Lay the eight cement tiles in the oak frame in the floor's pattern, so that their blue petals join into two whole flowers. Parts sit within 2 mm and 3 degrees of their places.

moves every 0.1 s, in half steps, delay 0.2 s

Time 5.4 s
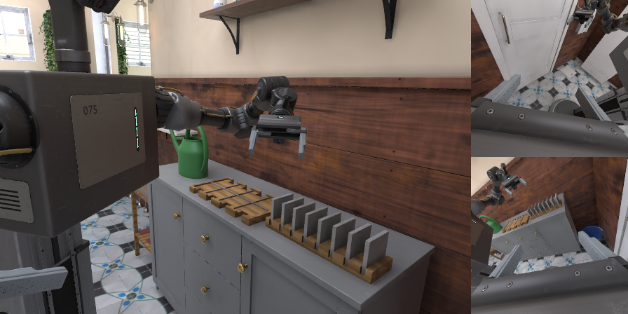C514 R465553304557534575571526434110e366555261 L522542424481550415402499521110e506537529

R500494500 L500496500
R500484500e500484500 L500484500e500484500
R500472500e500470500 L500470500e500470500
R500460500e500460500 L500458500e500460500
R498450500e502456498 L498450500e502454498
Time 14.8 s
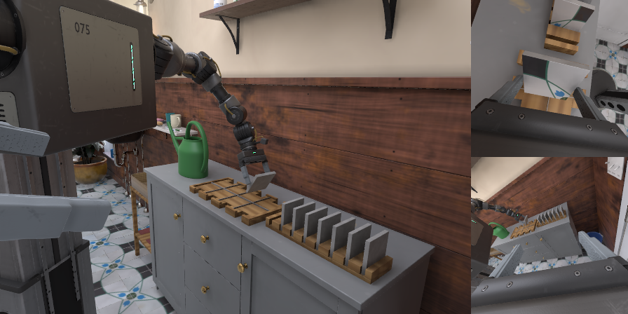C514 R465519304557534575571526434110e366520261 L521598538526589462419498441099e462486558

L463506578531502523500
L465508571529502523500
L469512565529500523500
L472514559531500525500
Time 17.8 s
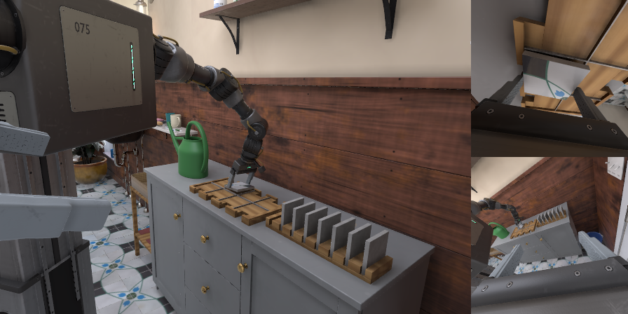C514 R465519304557534575571526434110e366520261 L503616575475593526420495440099e484503547

L500504500506500500500
L502508498510500500500
L502508498510500500500
L500506498
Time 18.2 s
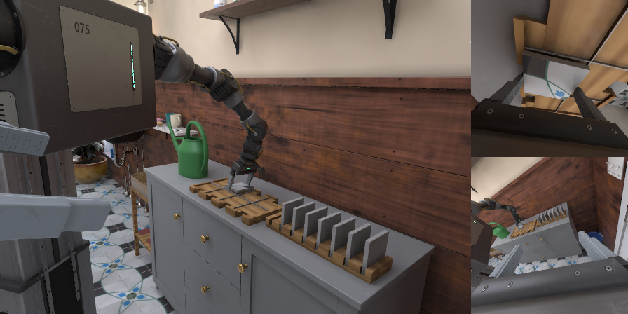C514 R464519304557534575571526434110e366520261 L503617575475592528420497440099e485504546

hold
L500500498500500500500
hold
hold
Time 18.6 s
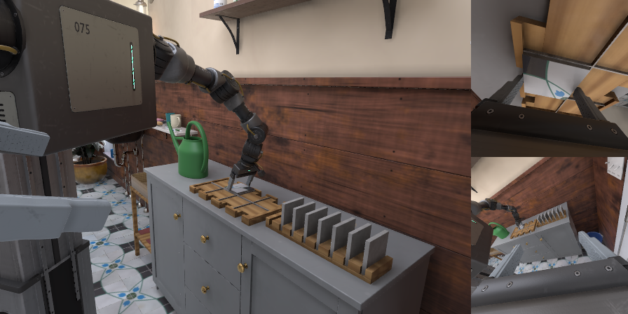C514 R465519304557534575571526434110e366520261 L503618575475591532420500440099e485505546

L500502498500500500511
hold
hold
L498500500498500500500
L500496500
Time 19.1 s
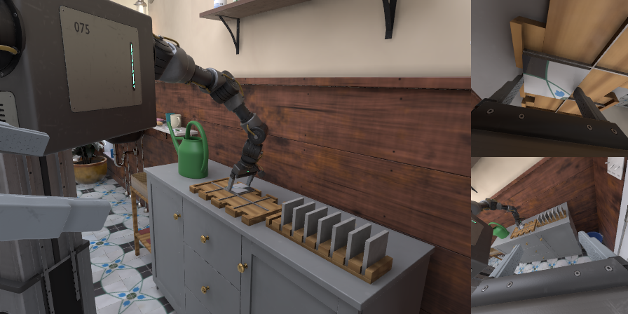C514 R465519304557534575571526434110e366520261 L503619575475591533420500440110e486505546

L504482492496500496500
L507468484490500492500
L513464473483498487500
L518470461477498483500
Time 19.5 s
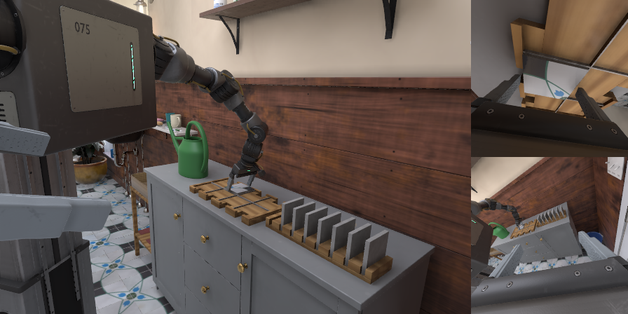C514 R465519304557534575571526434110e366520261 L503616574477592530420500440110e483501548

L526472449473498479500
L534474437471498477500
L537478430469498477500
L539480426469498475500
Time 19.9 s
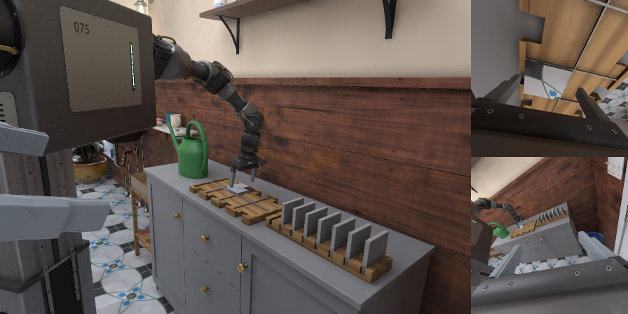C514 R464519304557534575571526434110e366520261 L508610564489598514421500439110e474494553

L539482424469496475500
L541484420467496475500
L543486416467498475500
L545488414469500475500
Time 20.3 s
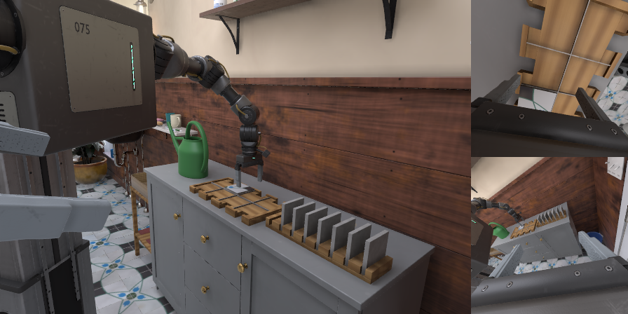C514 R465519304557534575571526434110e366520261 L516605548507599491422500437110e469490556

L545490412469500475500
L545492412469498475500
L543494414469500475500
L541498418469500475500
